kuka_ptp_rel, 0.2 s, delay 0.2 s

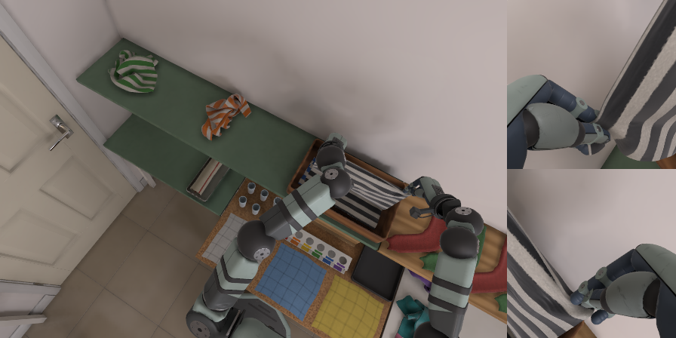R joints 138 12 60 43 57 -40 -52, 639 -110 665, 9 24 -97, 95 26 16, 0, tips 10 43 103, 18 38 104, 2 46 109, -11 38 102. L joints 142 1 49 42 68 -30 -56, 637 140 660, 16 17 -97, -98 11 -14, 0, tips 11 -37 105, 18 -43 106, 4 -44 106, -10 -38 102. Torso joints 838. Base. Camera 133 167 1431, 39 17 -91, 50 -86 6

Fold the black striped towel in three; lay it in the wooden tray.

R: PTP_REL {A1 0.34, A2 -0.56, A3 -1.76, A4 0.05, A5 0.06, A6 -2.60, A7 -1.40}
L: PTP_REL {A1 0.10, A2 0.93, A3 0.44, A4 0.85, A5 0.27, A6 -1.70, A7 -1.01}
